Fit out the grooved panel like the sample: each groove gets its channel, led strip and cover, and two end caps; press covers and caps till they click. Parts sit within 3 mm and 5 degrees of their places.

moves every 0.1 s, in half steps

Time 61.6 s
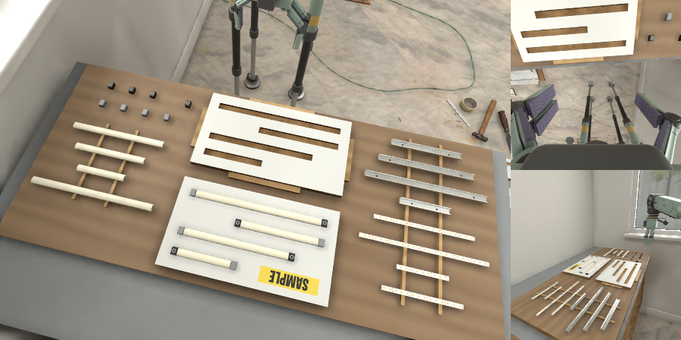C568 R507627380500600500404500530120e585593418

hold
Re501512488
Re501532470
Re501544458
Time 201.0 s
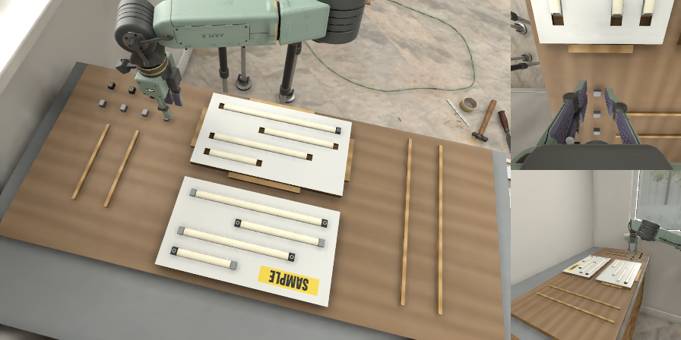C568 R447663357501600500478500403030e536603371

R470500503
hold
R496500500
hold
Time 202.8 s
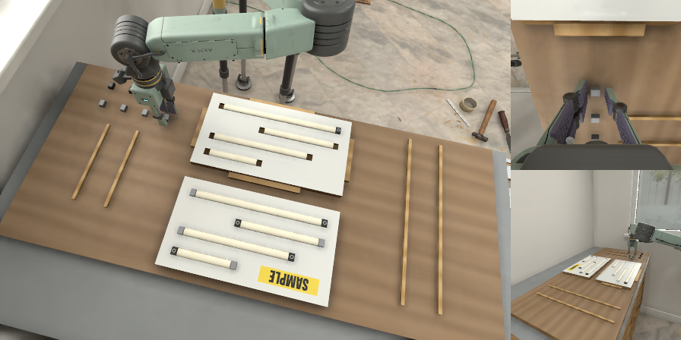C568 R443673358500600500478500403029e533607367

hold
hold
hold
hold
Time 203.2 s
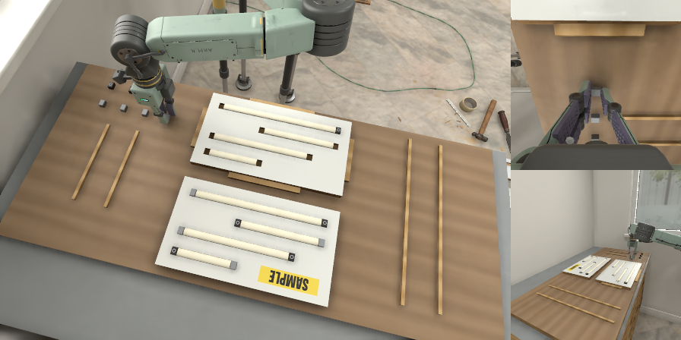C568 R443673358500600500478500403017e533607367

R502498500
R502486500
R506472503
R529456507
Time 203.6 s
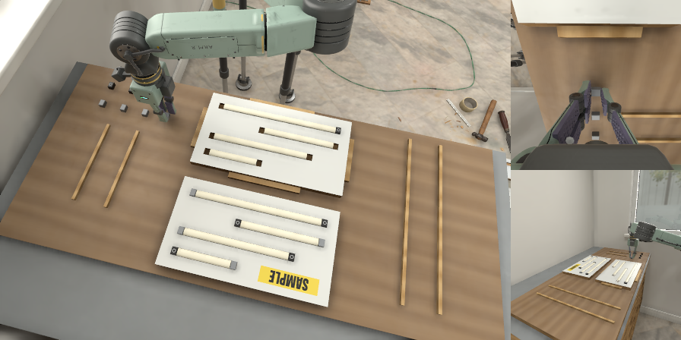C568 R444670358500600500478500403016e533606368

R555448512
R583458518
R600476524
R602494524
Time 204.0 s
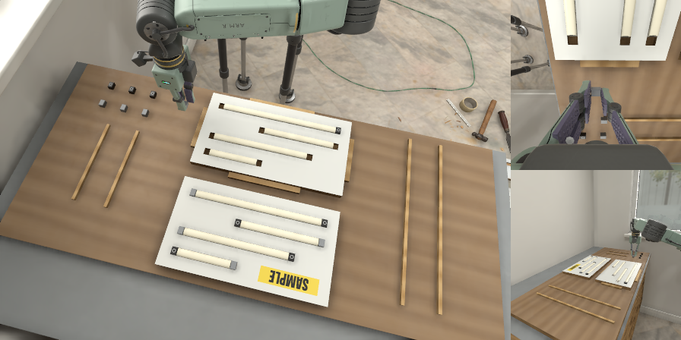C568 R460661361500600499478499403016e549603379

R598502523
R582512520
R561518515
R535520508
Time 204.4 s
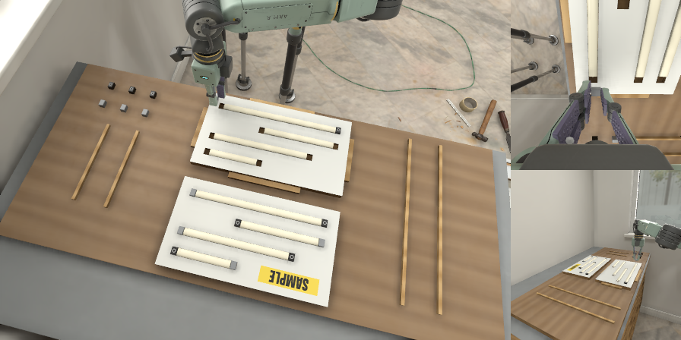C568 R477663365500600500478499403016e564608392

R516520504
hold
hold
R500500500
hold
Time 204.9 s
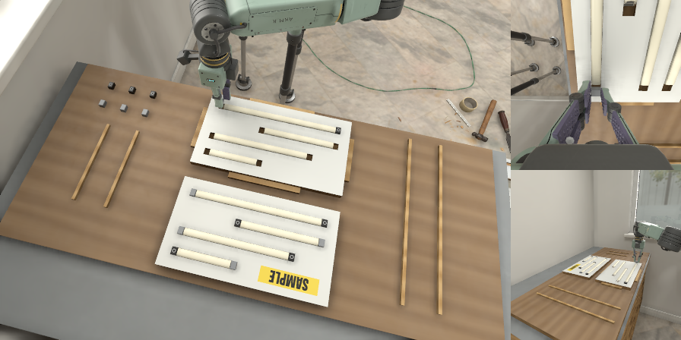C568 R479666366500600500478500403016e565609394

R500502500
R500506498
R500512498
R498514500
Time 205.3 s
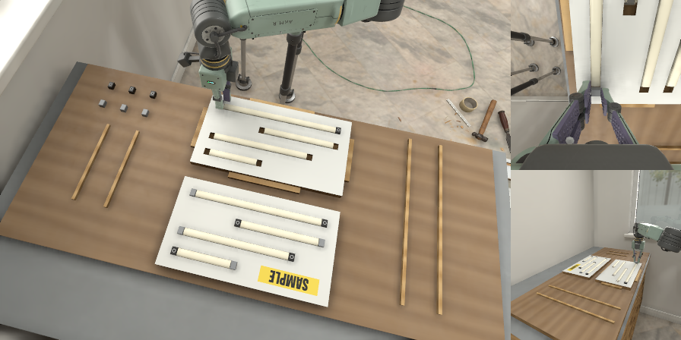C568 R479667366500600500478500403016e565610393

R498512502
R500510500
R500510500
R500508500
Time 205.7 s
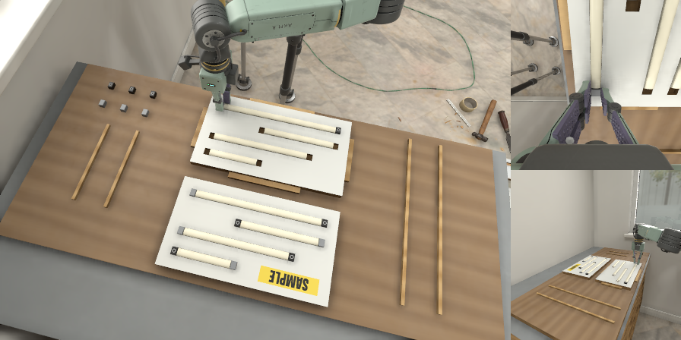C568 R479670366500600500478500403016e565611393

R500504500
hold
hold
R500502500500500500510
R500502500500500500505
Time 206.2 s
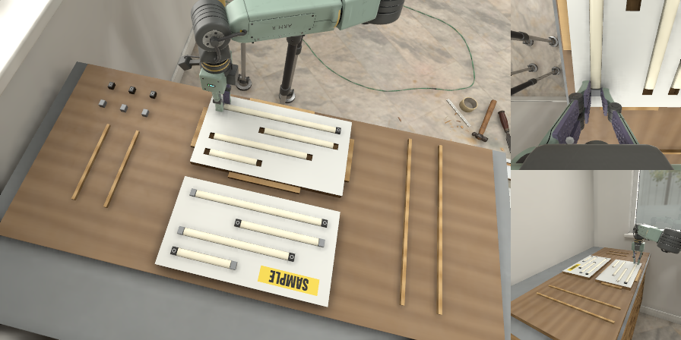C568 R479670366500600500478500403020e565611393

hold
hold
R500496500
R502490500
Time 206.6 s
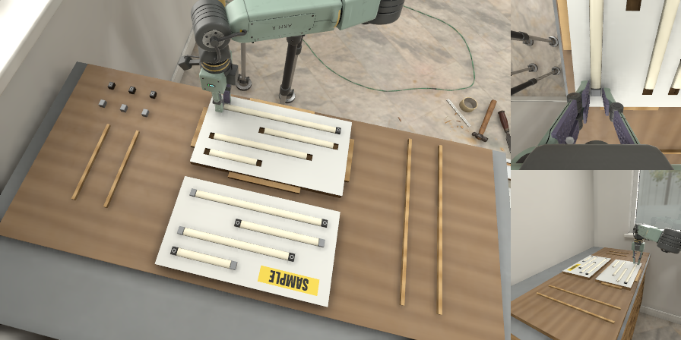C568 R479670366500600500478500403021e565611393

R502486500
R500488500
hold
hold
R500500500
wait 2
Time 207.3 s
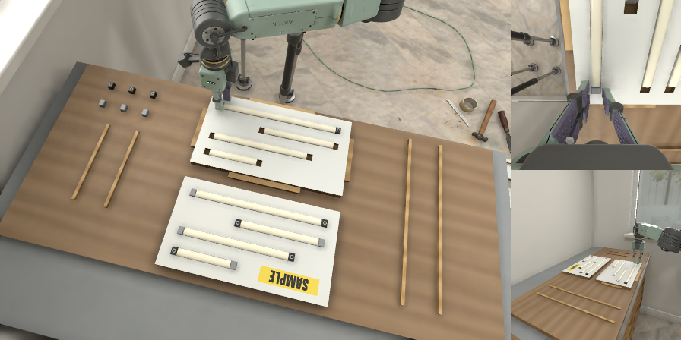C568 R479668366500600500478500403021e565610393

R500500500500500500479
hold
hold
hold
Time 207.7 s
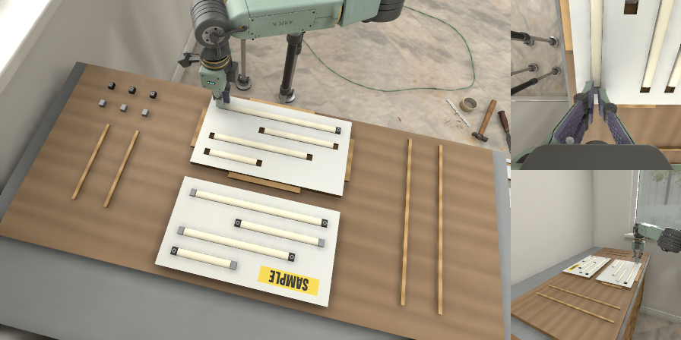C568 R479668366500600500478500403002e565610393

hold
hold
R500504500
R500510500
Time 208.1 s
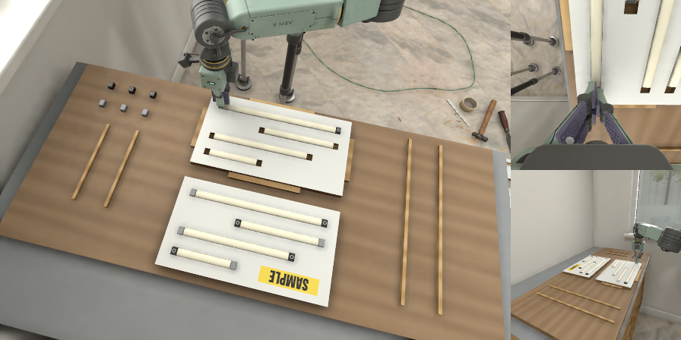C568 R479668366500600500478500403000e565610393

R500516500
R500520500
R500524500
R500532500
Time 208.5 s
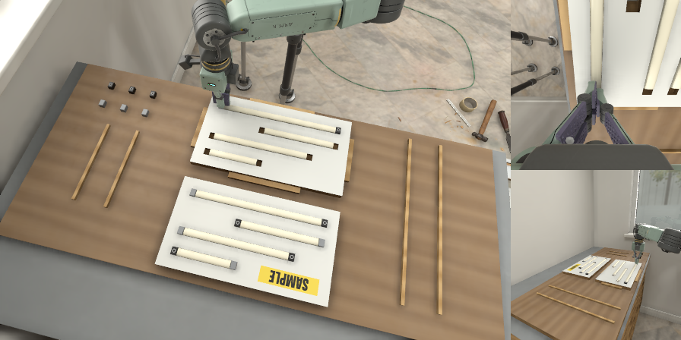C568 R479670366500600499478499403000e565611393

R500534500
hold
R500528500
R500516500
R500508500
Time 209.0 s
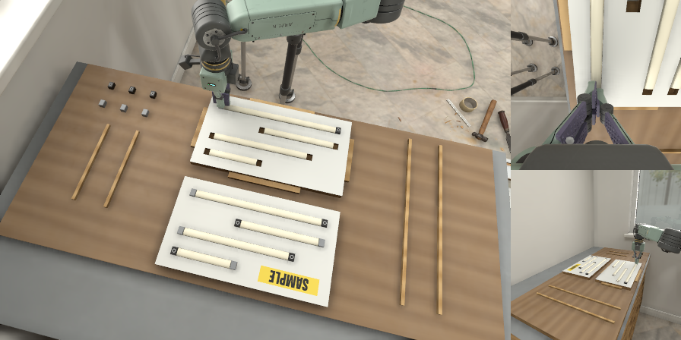C568 R479670366500600499478499403000e565611393

R500504500
R500502500
hold
hold
R496490500500500500524
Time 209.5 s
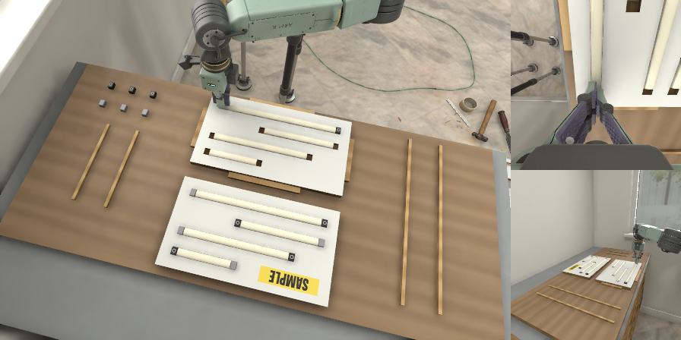C568 R479669366500600500478500403000e565611393

R488476499
R464466496
R436466493
R411478490
